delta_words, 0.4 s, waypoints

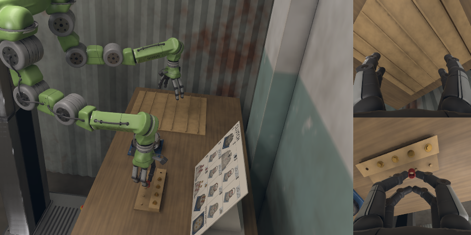R -57 905 1032, 0 100 0, -37 0 -93, 12, tips 19 -14 146, 18 13 146, -18 7 144, -18 -7 144. L 35 853 1699, 0 100 0, -64 0 77, 126, tips 18 76 146, 18 -76 146, -18 -71 147, -18 72 147. Base. Camera 975, 4 51 86, 100 -8 0

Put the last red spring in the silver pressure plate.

R right 5 up 12 away 54 cw 31 close 12t500506498i500491496m500498499r500502499 L right 0t500500500i500499499m500500500r500500500 B500500500
